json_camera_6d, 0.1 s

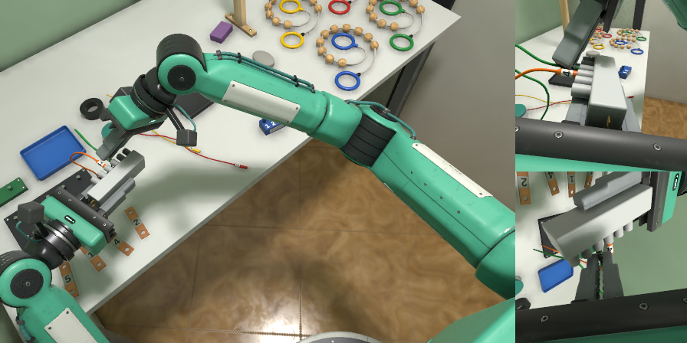R -259 -35 656, -69 60 40, -31 26 -92, 5. L -239 16 664, 51 -67 54, 83 54 -13, 25. Camera 781, -1 -51 -86
{"right": {"position": [-0.259, -0.035, 0.656], "rotation": [0.658, 0.753, -0.006, -0.307, 0.261, -0.915], "gripper": 0.005}, "left": {"position": [-0.239, 0.016, 0.664], "rotation": [0.201, -0.518, -0.831, 0.834, 0.536, -0.132], "gripper": 0.025}}

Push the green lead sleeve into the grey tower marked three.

{"right": {"position": [-0.260, -0.036, 0.656], "rotation": [0.656, 0.755, 0.004, -0.303, 0.268, -0.915], "gripper": 0.015}, "left": {"position": [-0.238, 0.015, 0.664], "rotation": [0.202, -0.515, -0.833, 0.832, 0.539, -0.131], "gripper": 0.001}}
